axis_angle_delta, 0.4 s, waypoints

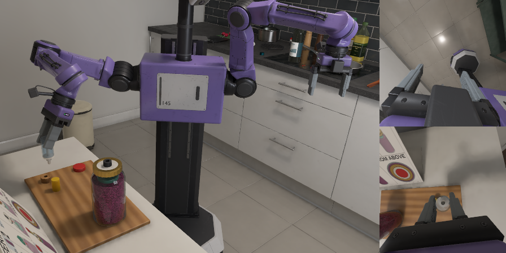R 498 -407 162, 34 -35 -87, -72 -69 0, 33. L 343 475 314, 0 0 -100, 0 -100 0, 94. Base. Camera 1463 -9 687, -91 3 -42, 1 100 6

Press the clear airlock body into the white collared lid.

right position: 6.6 12.2 10.8; rotation: 0.00 0.00 1.00 25.3; gripper: 2.3
left position: 0.0 0.1 0.0; rotation: -1.00 0.08 0.02 0.1
base: 0.0 0.0 0.0
